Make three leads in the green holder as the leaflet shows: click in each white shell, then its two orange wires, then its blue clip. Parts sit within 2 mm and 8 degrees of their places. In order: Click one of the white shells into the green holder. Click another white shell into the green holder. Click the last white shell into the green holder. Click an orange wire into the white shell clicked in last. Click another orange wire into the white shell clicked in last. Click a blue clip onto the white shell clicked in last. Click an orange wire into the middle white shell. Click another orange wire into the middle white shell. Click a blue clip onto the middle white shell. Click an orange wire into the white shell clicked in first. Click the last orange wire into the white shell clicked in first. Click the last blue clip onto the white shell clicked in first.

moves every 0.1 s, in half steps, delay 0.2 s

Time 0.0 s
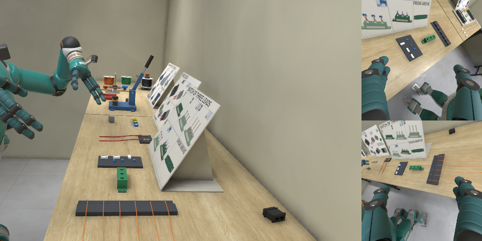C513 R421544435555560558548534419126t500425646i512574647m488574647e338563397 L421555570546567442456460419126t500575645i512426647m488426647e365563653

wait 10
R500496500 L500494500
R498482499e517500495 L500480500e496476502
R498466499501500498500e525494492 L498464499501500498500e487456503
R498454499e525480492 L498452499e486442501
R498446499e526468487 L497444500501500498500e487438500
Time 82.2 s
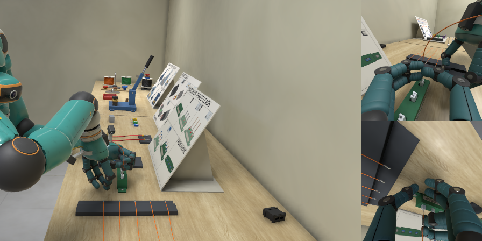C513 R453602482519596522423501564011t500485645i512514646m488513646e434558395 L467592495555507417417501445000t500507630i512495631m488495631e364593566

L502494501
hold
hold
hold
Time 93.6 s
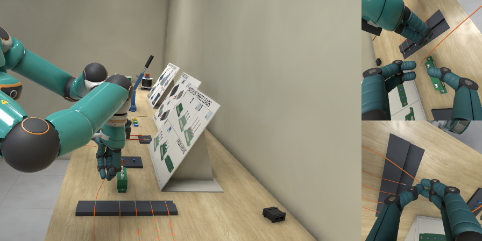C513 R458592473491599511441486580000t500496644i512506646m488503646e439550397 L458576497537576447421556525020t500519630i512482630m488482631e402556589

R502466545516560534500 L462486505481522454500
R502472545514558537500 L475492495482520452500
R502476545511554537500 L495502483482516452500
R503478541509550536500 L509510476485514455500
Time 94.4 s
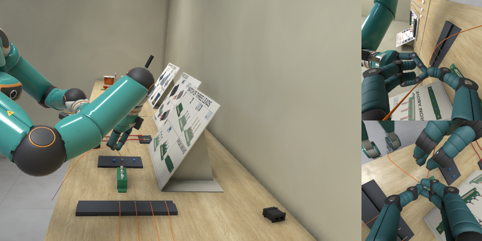C513 R458577493469583546532464588000t500496644i512506646m488503646e440555407 L449572494554527420484596522020t500519630i512482630m488482631e375566601

L500502500500500500500
hold
hold
hold
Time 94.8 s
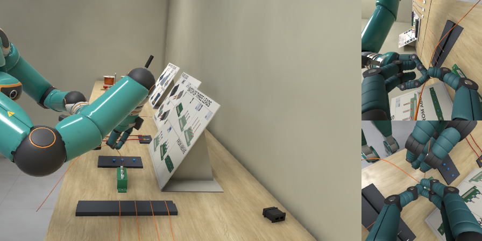C513 R458577494468583547535465587000t500496644i512506646m488503646e440555407 L449572494554525420487597521020t500519630i512482630m488482631e375567601

L500500500
R498500499 L501500498
R498502499
R498502499 L501500498
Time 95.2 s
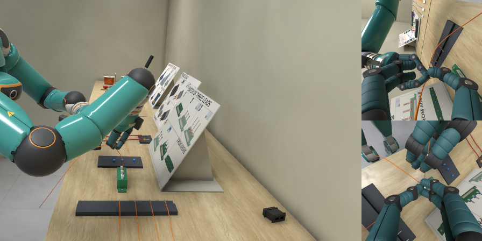C513 R458577494468583547535465587000t500496644i512506646m488503646e440555407 L449572494554525420486597521020t500519630i512482630m488482631e375567601

hold
hold
hold
hold
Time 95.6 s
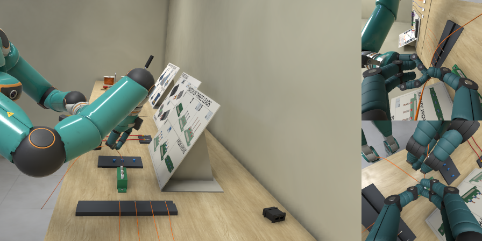C513 R458577494468583547535465587000t500496644i512506646m488503646e439556407 L450572493554525420486597521020t500519630i512482630m488482631e375567600

hold
hold
hold
hold
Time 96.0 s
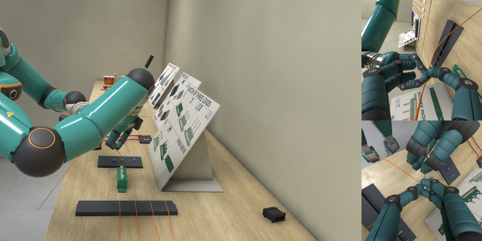C513 R458577494468583546535465587000t500496644i512506646m488503646e439556407 L450572493554525420486597521020t500519630i512482630m488482631e375567600

hold
hold
hold
hold
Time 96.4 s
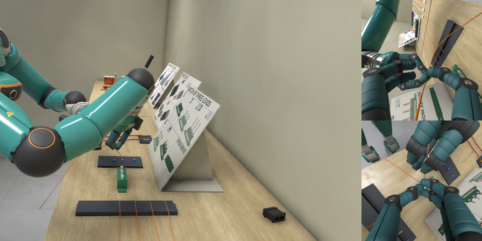C513 R458577494468583546535465587000t500496644i512506646m488503646e439556407 L450572493554525420486597521020t500519630i512482630m488482631e375567600

hold
hold
hold
hold
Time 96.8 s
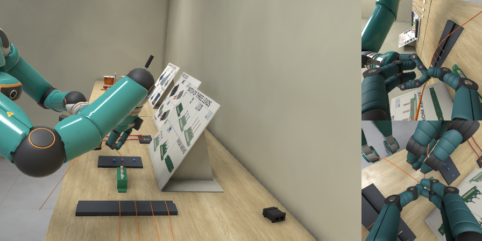C513 R458577494468583546535465587000t500496644i512506646m488503646e439556407 L450572493554525420486597521020t500519630i512482630m488482631e375567600

hold
hold
hold
hold
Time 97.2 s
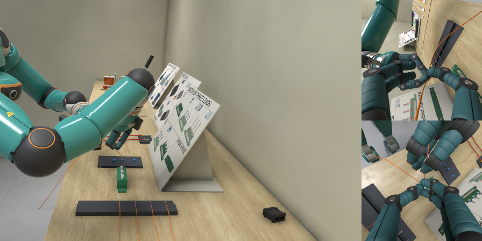C513 R458577494468583546535465587000t500496644i512506646m488503646e439556407 L450572493554525420486597521020t500519630i512482630m488482631e375567600

L502506501503502493500t500499500m500501500
L502514501507506488500t500497499i500502500m500502499
L501518498509508482500t500497500i500503501m500504500
L503520497511508480500t500499499i500501500m500501499
L506516492509504486500t500498499i500502499m500502499
